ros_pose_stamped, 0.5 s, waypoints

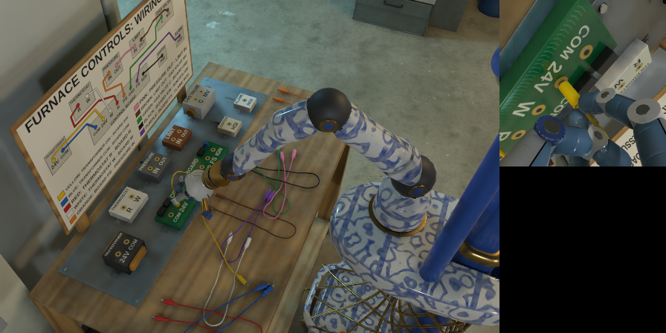R 659 196 904, 67 16 -72, 70 19 69, 13, tips 0 28 102, 8 0 142, -8 0 142. Base. Camera 126 877 2071, 26 -58 -77, -91 -41 1
pose: {position: {x: 0.6590, y: 0.1960, z: 0.9035}, orientation: {x: 0.567, y: 0.734, z: 0.292, w: 0.233}}
gripper: {position: 0.0130}
thumb: {thumb_x: 0.0000, thumb_y: 0.0277, thumb_z: 0.1019}
index: {index_x: 0.0078, index_y: 0.0000, index_z: 0.1419}
middle: {middle_x: -0.0080, middle_y: 0.0002, middle_z: 0.1422}
base: {forward: 0.0000, left: 0.0000, turn_left: 0.000}

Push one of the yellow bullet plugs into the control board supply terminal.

pose: {position: {x: 0.6555, y: 0.1955, z: 0.8889}, orientation: {x: 0.567, y: 0.734, z: 0.290, w: 0.234}}
gripper: {position: 0.0143}
thumb: {thumb_x: 0.0000, thumb_y: 0.0277, thumb_z: 0.1009}
index: {index_x: -0.0083, index_y: -0.0037, index_z: 0.1325}
middle: {middle_x: 0.0081, middle_y: -0.0037, middle_z: 0.1325}
base: {forward: 0.0004, left: -0.0001, turn_left: 0.001}
